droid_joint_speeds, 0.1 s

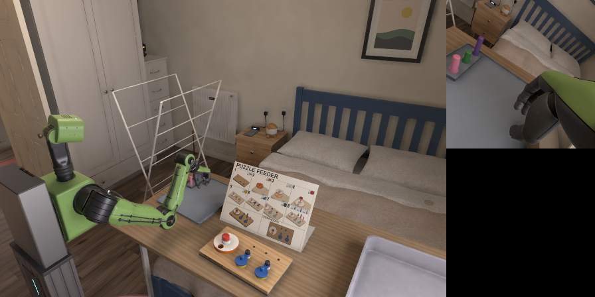R joints 47 6 103 -113 3, 611 -204 127, -1 -3 -100, 99 -12 0, 26, tips 15 26 124, 23 67 125, 6 67 126, -10 40 67. Torso joints 576. Base. Camera -418 -1100 995, 72 53 -44, 59 -81 -2

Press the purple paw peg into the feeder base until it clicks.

[0.00, 0.01, 0.01, 0.00, 0.00, 0.73, 0.000, 0.000, 0.000, 0.000, 0.000, 0.000, 0.000, 0.000, 0.000, 0.000, 0.000, 0.000, 0.000, 0.000, 0.000, 0.58]
